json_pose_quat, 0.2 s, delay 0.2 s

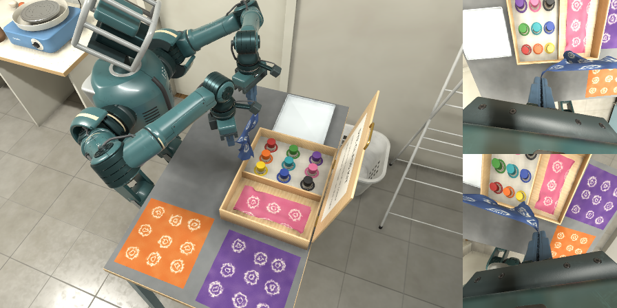R 423 -96 310, 8 5 -100, 52 -86 0, 2. L 422 82 309, 8 -2 -100, -29 -96 0, 2. Base. Camera 708 -680 1091, -27 55 -79, 92 38 -5
{"right": {"position": [0.423, -0.096, 0.310], "rotation": [0.012, -0.962, -0.267, -0.045], "gripper": 0.002}, "left": {"position": [0.422, 0.082, 0.309], "rotation": [0.006, 0.988, -0.148, 0.041], "gripper": 0.002}, "base": [0.000, 0.000, 0.000]}

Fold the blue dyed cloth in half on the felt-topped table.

{"right": {"position": [0.489, -0.093, 0.308], "rotation": [0.011, -0.963, -0.267, -0.048]}, "left": {"position": [0.485, 0.085, 0.307], "rotation": [0.006, 0.988, -0.148, 0.043]}}
